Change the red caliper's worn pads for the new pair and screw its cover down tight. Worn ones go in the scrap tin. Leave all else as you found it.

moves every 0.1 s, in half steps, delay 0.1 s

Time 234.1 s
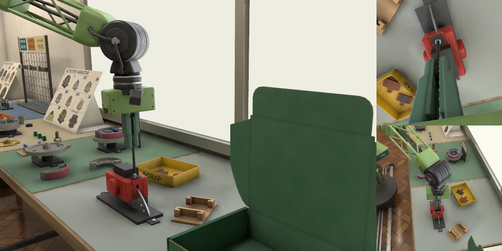C512 R467560467502600497420500440004e358463493

hold
R500500500
hold
hold
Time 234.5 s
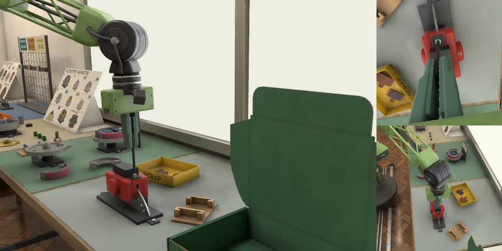C512 R467560467502600498425500434004e358463493

R500502500
R500504500502500501500
R500508500
R501510498502502501500
R502508501500512500500
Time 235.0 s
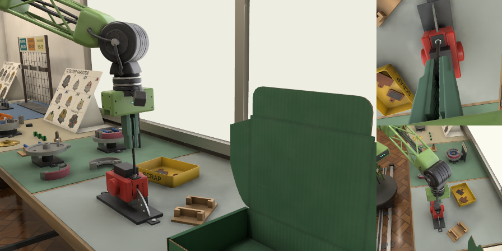C512 R467561467501600498425500434004e358463493

R502506501500526500500
R503502502500550500500
R503502502500570500500
R505502503500580500500
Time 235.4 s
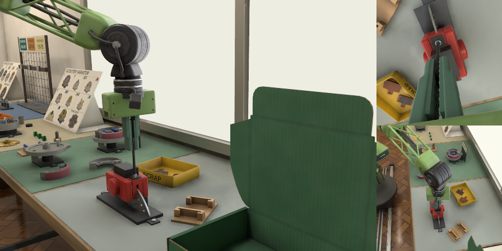C512 R467562467501600498413500451004e359464493

R506502501500582500500
R506502501500582500500
R504502500501582498500
R505502498501582498500
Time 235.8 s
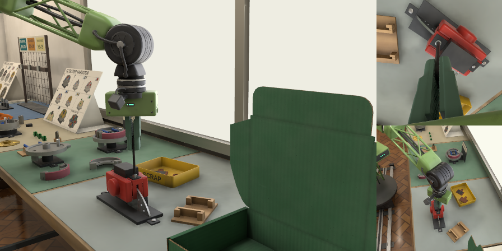C512 R468562467499600498400499509004e361466493

R505502498500580500500
R505502498500580500500
R504502497501582498500
R503502495501582498500
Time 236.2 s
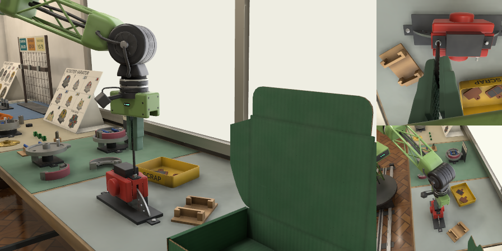C512 R469562467498600498424500565004e362467493

R503502495500582500500
R503502495500582500500
R502502497500582500500
R500502496500582500500
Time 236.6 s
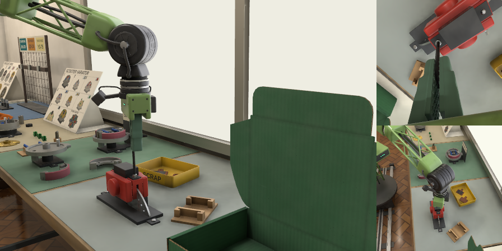C512 R470562466498600500475500597004e362468492

R500502496500580500500
R500502496500580500500
R497502496500582500500
R497502496498582499500
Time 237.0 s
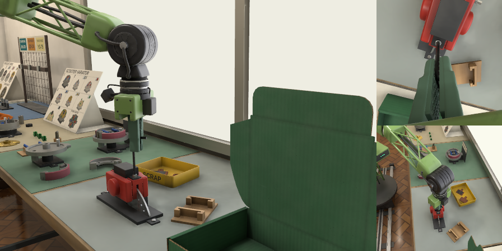C512 R470562465498600501535500594004e363469491

R497502496500582500500
R497502496500582500500
R497502498500582500500
R497502498500580500500
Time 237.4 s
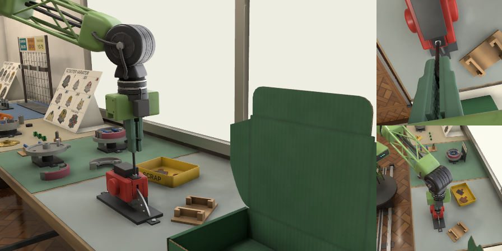C512 R469562464499600502583500556004e362468490

R496502500500580500500
R496502500500582500500
R496502500500582500500
R495502502501582498500
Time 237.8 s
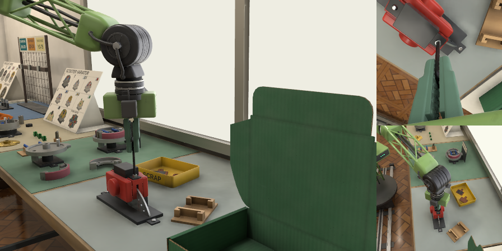C512 R468562464500600502600500506004e360466490

R496502503500582500500
R496502503500582500500
R496502503502582501500
R497502505501582498500
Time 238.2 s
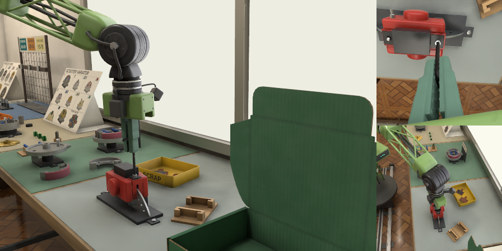C512 R467562464501600501581500441004e359465490

R497502505500578500500
R498502503500566500500
R501502503502550501500
R501498503500520500500
